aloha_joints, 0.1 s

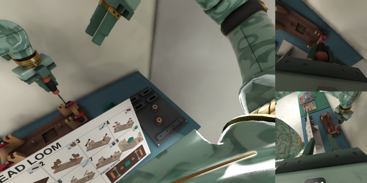R joints 96 49 -63 107 148 -90 1, 414 -100 468, 0 71 -70, 100 0 0, 44. L joints 99 12 -103 59 129 -97 107, 582 98 234, 3 0 -100, 52 -85 1, 29. Torso joints 422. Base. Head -31 50. Camera 106 -39 608, 55 -32 -77, -51 -86 0
[1.720, 0.214, -1.803, 1.024, 2.247, -1.697, 1.859, 0.26, 1.683, 0.849, -1.107, 1.871, 2.588, -1.575, 0.014, 0.40, 0.422, 0.000, 0.000, 0.000, -0.535, 0.881]

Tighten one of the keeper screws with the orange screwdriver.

[1.715, 0.217, -1.812, 1.034, 2.230, -1.674, 1.903, 0.17, 1.682, 0.848, -1.107, 1.870, 2.588, -1.576, 0.014, 0.40, 0.422, 0.000, 0.000, 0.000, -0.537, 0.879]
